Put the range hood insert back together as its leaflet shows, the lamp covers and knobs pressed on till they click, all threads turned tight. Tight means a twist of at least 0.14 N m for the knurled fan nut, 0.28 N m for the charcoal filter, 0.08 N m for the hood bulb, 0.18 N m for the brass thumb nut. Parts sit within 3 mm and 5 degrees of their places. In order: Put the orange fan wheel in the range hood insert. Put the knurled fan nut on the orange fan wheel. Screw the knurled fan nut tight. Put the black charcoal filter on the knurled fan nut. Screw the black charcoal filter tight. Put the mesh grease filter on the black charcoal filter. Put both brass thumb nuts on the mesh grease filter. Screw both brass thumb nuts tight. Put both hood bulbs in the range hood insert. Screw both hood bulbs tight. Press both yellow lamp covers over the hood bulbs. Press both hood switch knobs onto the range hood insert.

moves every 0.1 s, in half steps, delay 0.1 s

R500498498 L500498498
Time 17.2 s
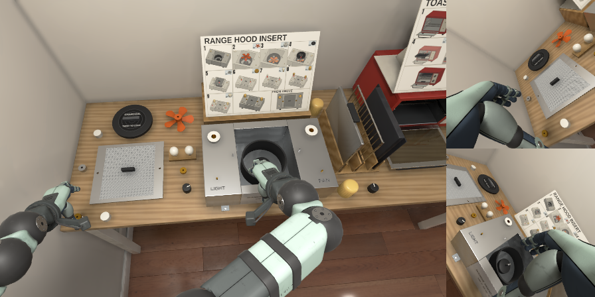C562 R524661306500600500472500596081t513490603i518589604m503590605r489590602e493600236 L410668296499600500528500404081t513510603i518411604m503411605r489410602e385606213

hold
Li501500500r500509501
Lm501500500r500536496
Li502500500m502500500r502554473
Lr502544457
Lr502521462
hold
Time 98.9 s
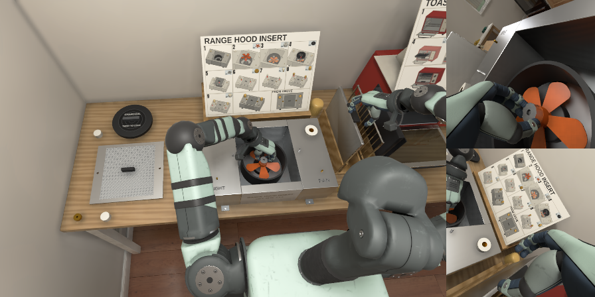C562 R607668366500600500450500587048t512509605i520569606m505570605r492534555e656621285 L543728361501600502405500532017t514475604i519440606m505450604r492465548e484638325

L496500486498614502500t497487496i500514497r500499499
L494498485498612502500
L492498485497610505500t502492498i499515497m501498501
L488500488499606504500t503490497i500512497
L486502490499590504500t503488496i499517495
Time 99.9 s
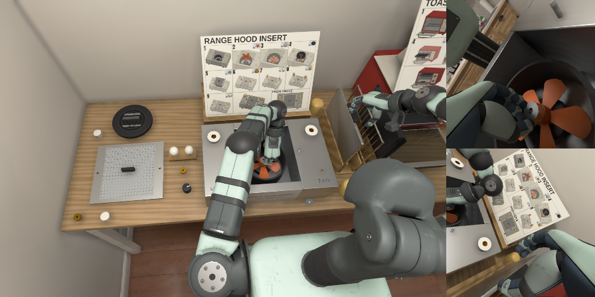C562 R608668365500600500450500587048t512509605i520569606m505570605r492534555e656621285 L545728360503600501505499600009t512471603i519441606m504459601r492464547e514651328

Lt503484494i500515496m500499501
L490502498t504477490i499519494m500502499
L497502496t503482493i499515496
L499502496499504504500t501494498i500505499m500501499
L497502496499508504500t500502500i500499500m500498500
hold
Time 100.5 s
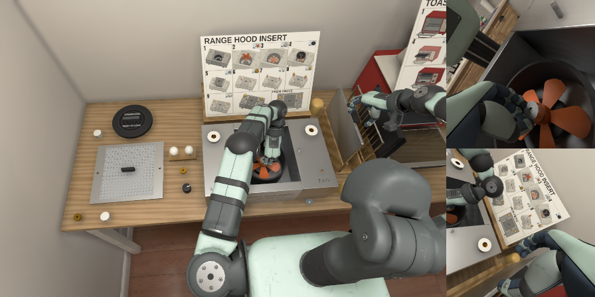C562 R607668366500600500450500587048t512509605i520569606m505570605r492534555e656621285 L546728360502600500507500600008t512471603i518440606m504460600r492464547e515653328

Lt500502500m500497501
Li501500500
L495500497500496502500t500503501i500498500m500494502
L487500496500482500500t500507501i500495499m500485504r500501502
L479500495500462500500t501511501i501492499m500478505r500501504
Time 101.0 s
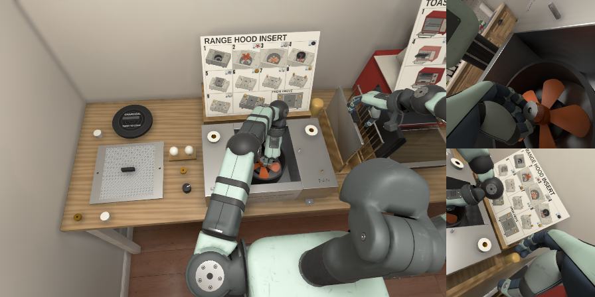C562 R607668366500600500450500587048t512509605i520569606m505570605r492534555e656621285 L545728360501600500507500600014t511474604i519437606m504458599r492464547e514653328

L479500493500436502500i501495499m501473506r500500505
L480500491498420502500t501497500i501503499m502487507r500501507
L484502488498428500500i500505500m502494506
L486504488498446502500i500505500
Lt500495500i500504500m501499503
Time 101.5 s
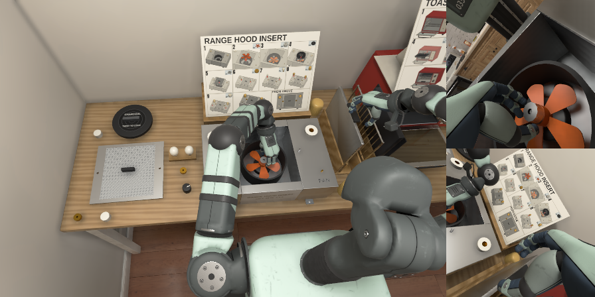C562 R607668366500600500450500587048t512509605i520569606m505570605r492534555e656621285 L544727361502600501453500588022t513478604i520436605m504449602r492466555e500645329

L489506492496496503500i500505500m501500502
L489508492496504503500t500499500m501501502
Lt500502500i500504500
Li500499500m501501502
Li500499500m501501502
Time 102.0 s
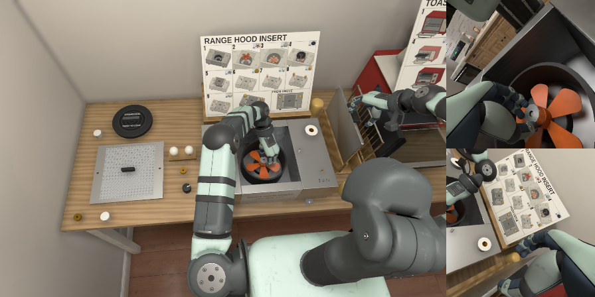C562 R607668366500600500450500587048t512509605i520569606m505570605r492534555e656621285 L544727360502600501449500586019t512477604i520441605m504451603r492466555e500645329

L485508494499510504500m501501502
L485508494499522504500m501502502
L487510494499538504500
L485510494499548504500m501503501
L485510496499552504500
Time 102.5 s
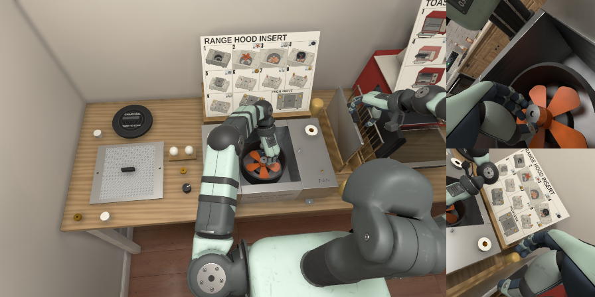C562 R608668365500600500450500587048t512509605i520569606m505570605r492534555e656621285 L545727360502600501467500595019t512478604i520440605m504454604r492466555e506648329

L483510497499552504500m501502501
L483508497499544504500m501502502e538520496
L482508499499530504500m501501502e530512495
L482508501499516504500t500499500m501497502e518510497
Lt501488497i500506499m501500500r500500499e506514501
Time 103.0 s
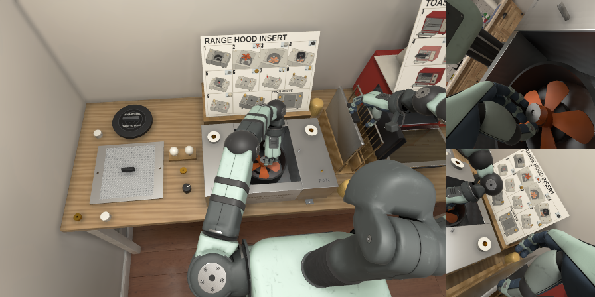C562 R608668365499600500450500587048t512509605i520569606m505570605r492534555e656621285 L545727359502600500505500600016t512478604i520440605m504459603r492466555e514651328

L480508501t502477492i499511497m500505497r500500497
Lt503472488i499514496m500508495
Lt503479492i499510497m500507497
L484508500t504485494m501506497r500500498
L493508497t505488495i500508498m501502499r500500498
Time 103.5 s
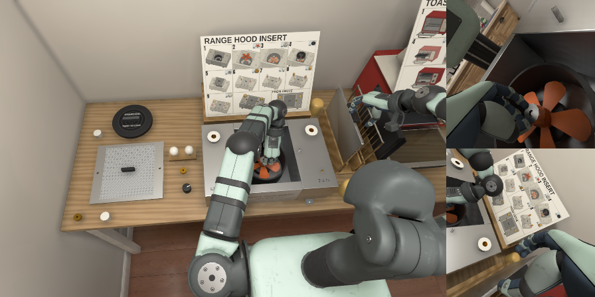C562 R607668365500600500450500587048t512509605i520569606m505570605r492534555e656621286 L545727360501600499506500600003t510468602i519443604m504462601r492466553e514651328

L501508496t505487495
L503508495500502502500t504494498i500504500m500496501
L501508496500506500500t503507501i500497501m501484503r500500503
Lt503516502i500492501m501477503r500500504
L501508496502502500500t502518502i500491501r500500504
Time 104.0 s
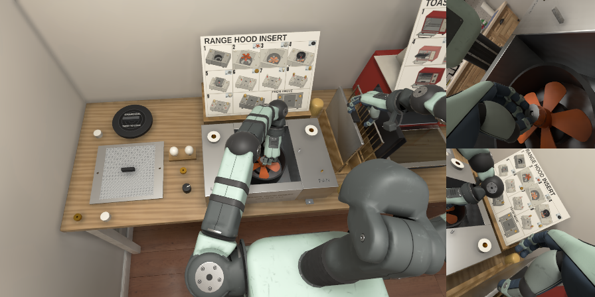C562 R607668366500600500450500587048t512509605i520569606m505570605r492534555e656621285 L545727359501600499508501600007t511470602i520444604m505455602r492466552e515652328

Lt502519502i500490501m500479503
L498504498500498502500t500508501m500487503
L488498500500480502500t500501500i500499500m500497501
L482498499500458500500i500501500m500502500
L484498499502432500500
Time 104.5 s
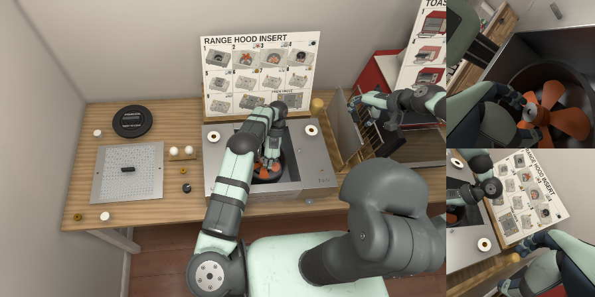C562 R607668366500600500450500587048t512509605i520569606m505570605r492534555e656621285 L544728360500600499499501600041t513487605i520434605m505433606r492466555e512651328

L490498498502412500500t500499500i500501500m500502500
L495498497500404500500
L497498496500402498500
L497498496500402498500
L497496496500406500500t500499500i500501500m500502500
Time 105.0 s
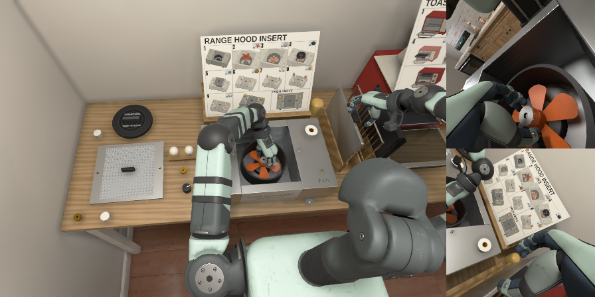C562 R607668366500600500450500587048t512509605i520569606m505570605r492534555e656621285 L543728360500600500427500568037t513486604i520435605m505436605r492466555e491641327

L499496496500422500500t500496500i500504500m500505500e437480486
L499498496502444500500i500504500m500505500
L498500498t500496500i500504500m500505500
L498500498500496500500t500496500i500504500m500506500
L498500500500504500500t500496500i500504500m500501500
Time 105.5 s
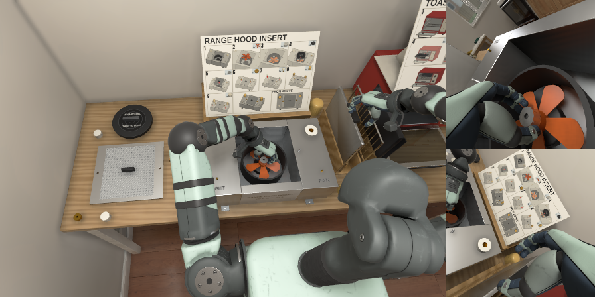C562 R607668365500600500450500587048t512509605i520569606m505570605r492534555e656621285 L543728359500600500403500524029t513482604i520440605m505441606r492466555e482637325

L498500498t500496500i500504500
Lt500496500i500499500
L497498496500504498500t499500500i500501500m500502499
L498500498500520500500t500494498i500504499m500506498r500500499
L498500498500540500500t501489497i499508498m500508497r500500497
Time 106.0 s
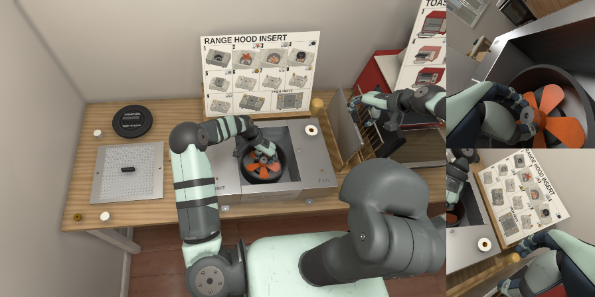C562 R607668366500600500450500587048t512509605i520569606m505570605r492534555e656621285 L543728359501600500404501528025t513479605i520441605m505441606r492466555e483638325

L500500498500564500500i499507499
L498500498500582500500t500489497i499507498
L497500496500592500500t498487496i499508498m500507498r500500498
L495500495500596500500t497486496i499510497r500500498
L495500493500596500500t494486496i499512497r500500498
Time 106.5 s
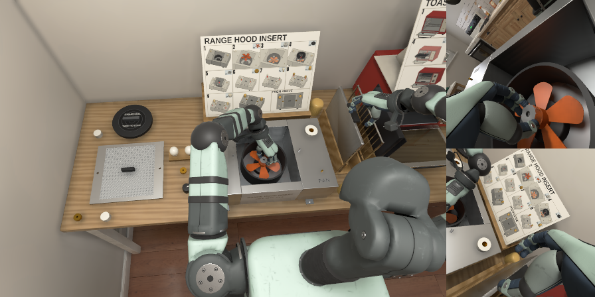C562 R608668366500600500450500587048t512509605i520569606m505570605r492534555e656621285 L544728360501600500441500580020t519476604i519440605m504446604r492466552e500645329

L493500491500594502500t492486496m501503499r500500498
L489498492498578502500t497488496r500500498
L487498492498556502500
L487498496500530500500r500499498
L488498498500512502500
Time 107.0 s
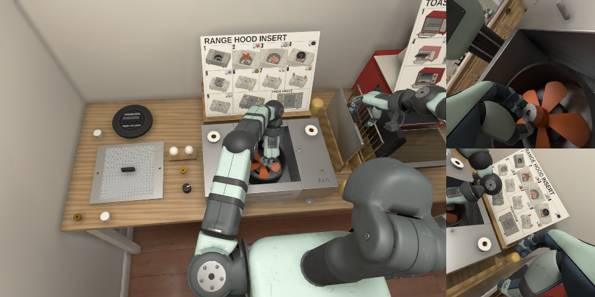C562 R607668365500600500450500587048t512509605i520569606m505570605r492534555e656621285 L545728360501600500503500600017t510474603i519442605m504449604r492466549e514652328

hold
hold
L491498497t503485495i500513496m501502499r499499499
L497498496t502485495i500511497m500503499
L497498496500504500500t500495499i500504500m500501500r500500501
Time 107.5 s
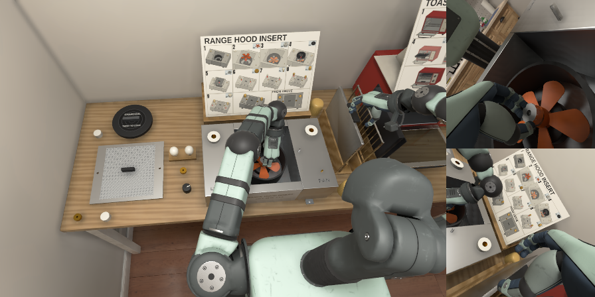C562 R607668366500600500450500587048t512509605i520569606m505570605r492534555e656621285 L545728360500600500505500600016t511474603i519442605m505449604r491464547e514652328

L495498497500508500500t499500500i500499500m500499500r501501501
Lt499501500m500498500
Lt500501500i500499500m500498500
Lt500501500i500499500m500498500
L495500497500498500500t500503500i500497500m500496500
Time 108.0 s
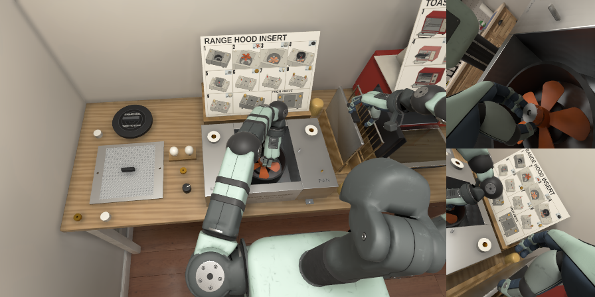C562 R607668366500600500450500587048t512509605i520569606m505570605r492534555e656621285 L545728360500600499509501600020t510476604i519440605m505448604r492465548e515652328

L491500497500482500500t501508500i500493500m500489501r500500502
L486498498502462500500t501509500m500487501r500501504
L488496500502436500500t502506501i501497500r500501505
L493498497500422500500t502498501i501503500m501501501r499501506
L495498497500428498500t501494501i501505500
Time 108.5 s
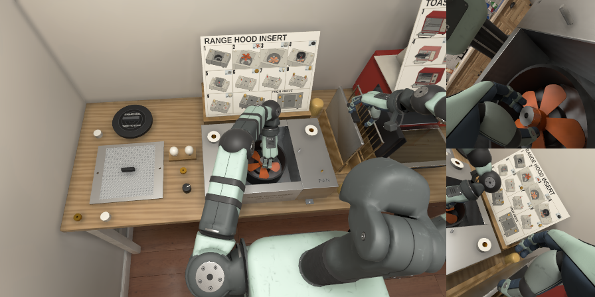C562 R607668366500600500450500587048t512509605i520569606m505570605r492534555e656621285 L543728360500600500475500597038t512485604i519433606m505435605r492466552e505648329

L497498496500448498500i501505500
Lt500495500i500506500m500505500
L500498498500498500500t500495500i500506500m500505500
Lt500498500i500506500m500506500
Lt500500499m500500499
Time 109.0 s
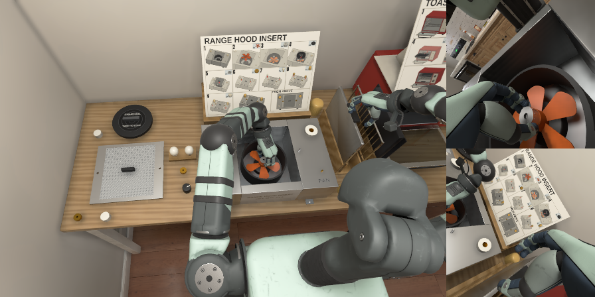C562 R607668366500600500450500587048t512509605i520569606m505570605r492534555e656621285 L543728360500600500448501585024t513478605i520442606m505441606r491467556e500645329

Lt501488497i499505499m500505498r500500499
L498500498500502500500t502477492i498510497m499510496r500500497
L498500498500512500500t503470487i498514495m499514494
L500498498500524500500t503472488i498515495
L499498496502538500500t503472488m500514494r500500498
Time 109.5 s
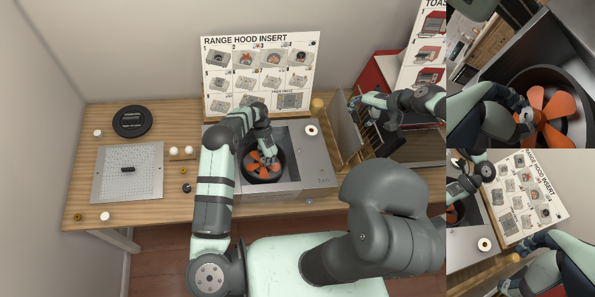C562 R607668366500600500450500587048t512509605i520569606m505570605r492534555e656621285 L543728360500600499453501588020t513475604i520442606m505443605r491467553e502647329

L499498496502548500500i498516495m500514495r500500498
L497498496500554500500r500500498
L495498497500554500500t498473488m500512495r500500498
L495498497500544500500
L493498497500532502500t493473488i499518494r500499498e528512496
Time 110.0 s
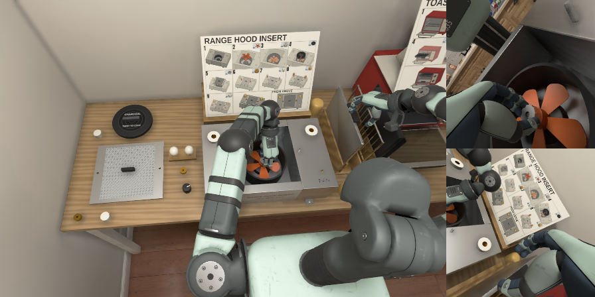C562 R608668366500600500450500587048t512509605i520569606m505570605r492534555e656621285 L544728360501600500494500600018t521475604i518441606m504446605r491467550e512651328

L491498497500518502500t490473489m501509496
hold
Lt488474489i500519494r500499498
L491498497500502500500t487474488
hold
L495498497t485474488r500499499
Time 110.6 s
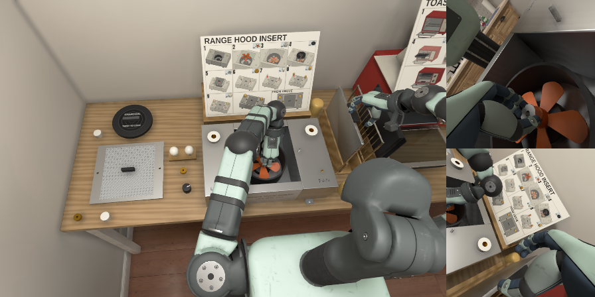C562 R607668366500600500450500587048t512509605i520569606m505570605r492534555e656621285 L544728360501600499505501600018t521474604i518441606m503447604r491465547e514652328

L497498496t491479492i500515496m501506497r500499500
L499498496t496493498i500505499m501502499
Lt501500500i499500500m500499500r500501500
Lt501501500i499499500r500501500
Li499499500m500499500
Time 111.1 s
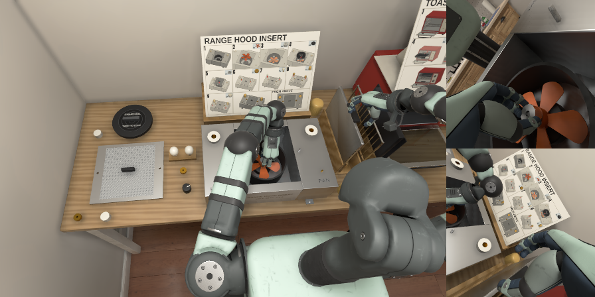C562 R607668366500600500450500587048t512509605i520569606m505570605r492534555e656621285 L544728360500600499505501600020t522476604i519439606m503446605r491464547e514652328

Lt499500500m500499500
Lt499502500i499497500m500496500
Lt496508500i500494500m500491500r500501503
Lt492512499i501493499m501488500r500501504
Lt493508500i501497499m502493500r501502505
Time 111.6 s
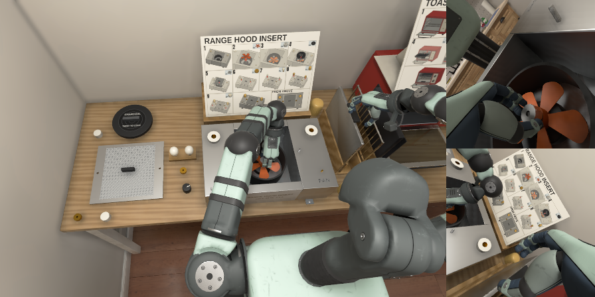C562 R607668366500600500450500587048t512509605i520569606m505570605r492534555e656621285 L544728360500600499505501600035t519483604i518434606m503438605r491466549e514652328

L498498498t495504500r500501505
Li501502500r500500504
Lt498499500r500499503
L497498496i501502500
hold
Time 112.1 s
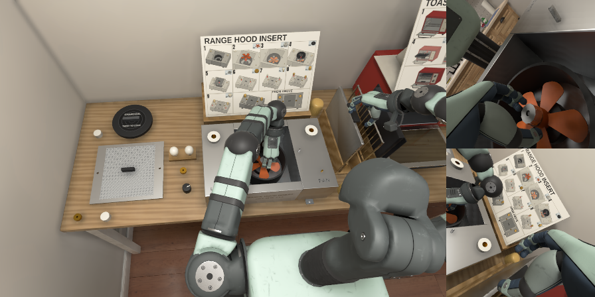C562 R607668366500600500450500587048t512509605i520569606m505570605r492534555e656621285 L544728360500600499505501600039t513486604i520435605m505435605r492466555e514652328

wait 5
L497500496
hold
hold
L497498496
L497494496t500499500i500501500
L497474496500496500500t500500501m500501500
L494452499500490500500t500493500i499503500m500503500
L480426503500472500500t500499500i500501500m500500501
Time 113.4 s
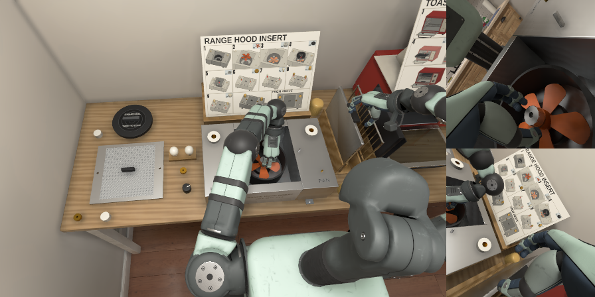C562 R607668366500600500450500587048t512509605i520569606m505570605r492534555e656621285 L544723360500600499502501600036t513485605i520436605m505436605r492466555e513648327

L461412510500452500500t500498500i500502501m500503501
L432414519502434500500t500491498i500505499m500504499r500500499
L407426527500422500500t499500500i500501500m500501500r500501500
L390446533500414500500t500502500m501500500
L384464536500412500500r500500501
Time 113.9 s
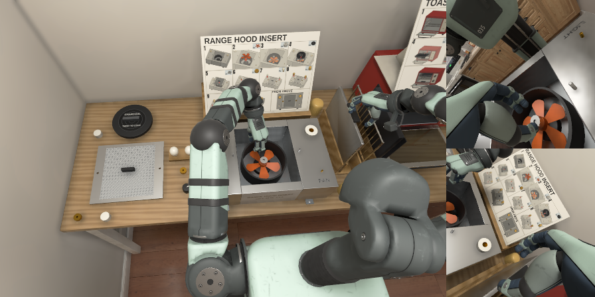C562 R607668366500600500450500587048t512509605i520569606m505570605r492534555e656621285 L525704366500600500445500583030t512481604i520439605m505438605r492467555e488634324

L385476538500408500500
L386482536500408500500
L388490534500408500500
L388494534502408500500
L388500536500408500500e424506457
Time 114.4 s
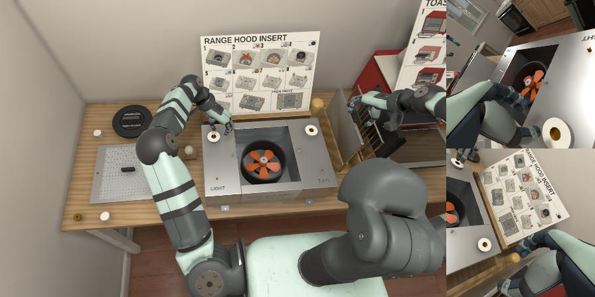C562 R607668366500600500450500587048t512509605i520569606m505570605r492534555e656621285 L496700377501600500401501514033t513483604i520438605m506438605r492466556e462631314

L390504535500408502500e431512458
L390508535500408502500e441512461
L390512535502408502500
L388518536502408502500m499500500
L388526536500410502500
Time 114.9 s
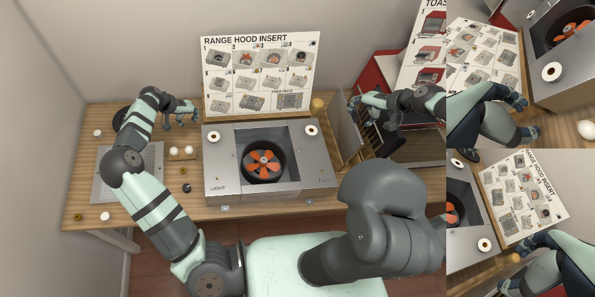C562 R607668365500600500450500587048t512509605i520569606m505570605r492534555e656621285 L466703387500600500424500435033t513483604i520438605m506438605r492466556e447634304

L392542535500414502500
L400556534502418502500
L421568527502430502500
L446572519502444502500
L471566509500458502500
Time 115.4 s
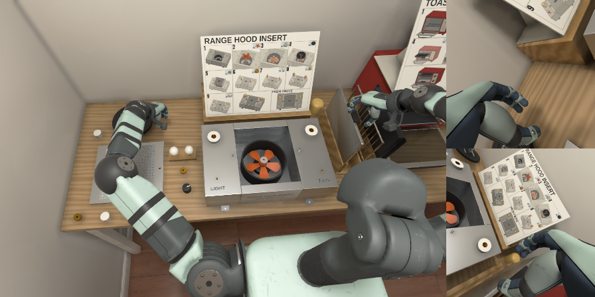C562 R607668366500600500450500587048t512509605i520569606m505570605r492534555e656621285 L443718395500600500483500402033t513483604i520438605m505438605r492466556e443643306

L488552502500472500500
L500528500502486500500
L502510498
hold
hold
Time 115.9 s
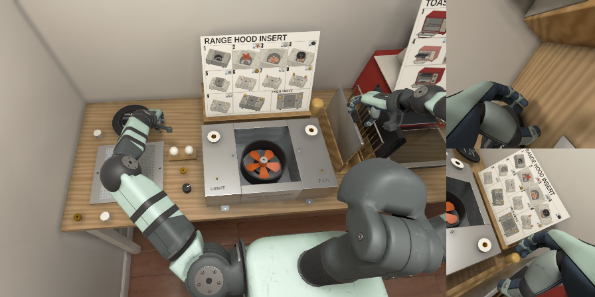C562 R607668365500600500450500587048t512509605i520569606m505570605r492534555e656621285 L441726396500600500496500400033t513483604i520438605m505438605r492466556e443646308

hold
hold
L504498499
hold
L504498499
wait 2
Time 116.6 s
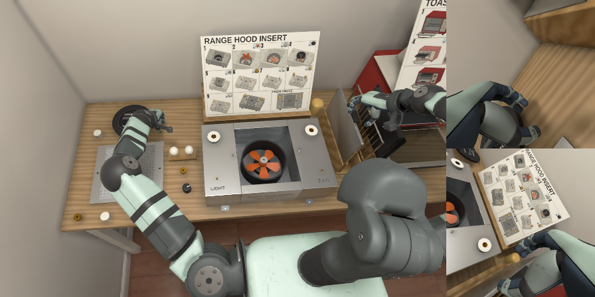C562 R607668366500600500450500587048t512509605i520569606m505570605r492534555e656621285 L442726396500600500496500400033t513483604i520438605m505438605r492466556e444646308

hold
B502503500
B507512499
B515525498
B523538497
B528546496
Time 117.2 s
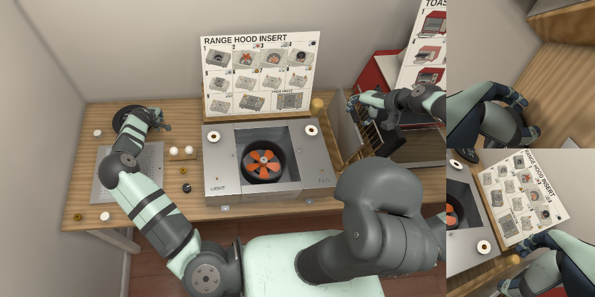C562 R602668368499600500451499587048t512509605i520569606m505570605r492534555e647621290 L437724400499600501495501400033t513483604i520438605m505438605r492466556e435646314

B530550496
B530549496
B527544496
B521535497
B514523498
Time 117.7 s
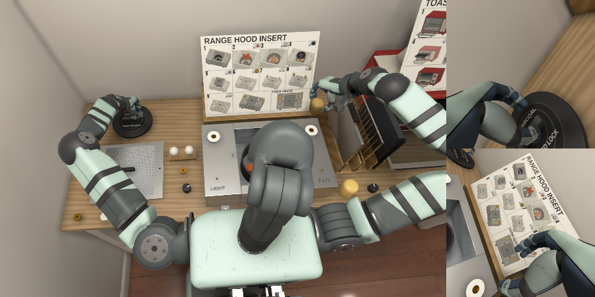C562 R575668381500600500452500588048t512509605i520569606m505570605r492534555e623621300 L411726415500600500494500400033t513483604i520438605m505438605r492466556e410646327

B506510499
hold
hold
hold
hold
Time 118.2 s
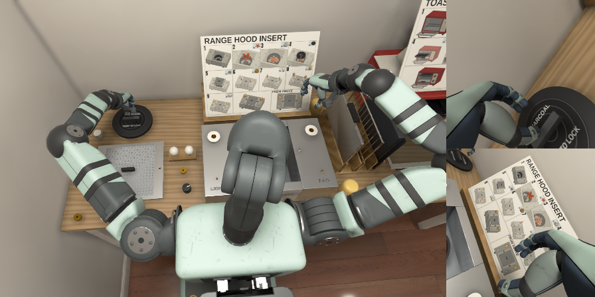C562 R573668382499600500452499588048t512509605i520569606m505570605r492534555e620621301 L409725417500600501494501400033t513483604i520438605m505438605r492466556e408646329

hold
hold
hold
hold
hold
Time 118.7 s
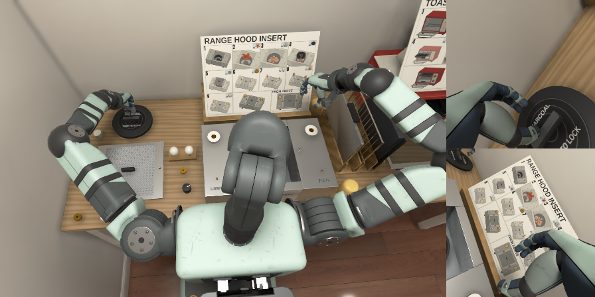C562 R572668383500600500452500588048t512509605i520569606m505570605r492534555e620621302 L408726417500600500494500400033t513483604i520438605m505438605r492466556e408646329

hold
L495494493500492500500
L492490485500486500500
L491486481500484500500
L493488483500486500500
